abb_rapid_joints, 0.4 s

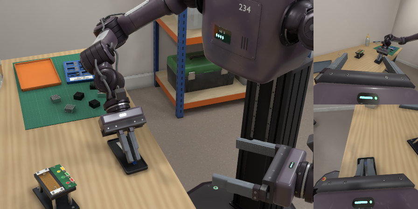R joints 44 41 -52 106 -58 -9 -123, 489 6 29, 20 71 -67, 96 -28 0, 8. L joints 24 92 -40 95 8 65 -98, 511 330 224, 36 -93 -7, -93 -36 -1, 110. Torso joints 625. Camera 1044 739 752, -56 -64 -53, -76 65 0
T_ROB_R: MoveAbsJ [44.3,40.9,-51.9,106.3,-57.8,-9.1,-122.6], vmax, fine, tool0;
T_ROB_R: g_MoveTo 8.3;
T_ROB_L: MoveAbsJ [24.1,92.2,-40.3,95.0,8.3,65.0,-97.6], vmax, fine, tool0;
T_ROB_L: g_MoveTo 110.0;
Set_torso [625.5];

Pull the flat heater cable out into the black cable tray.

T_ROB_R: MoveAbsJ [43.7,40.7,-52.4,105.5,-56.7,-9.2,-123.9], vmax, fine, tool0;
T_ROB_R: g_MoveTo 5.6;
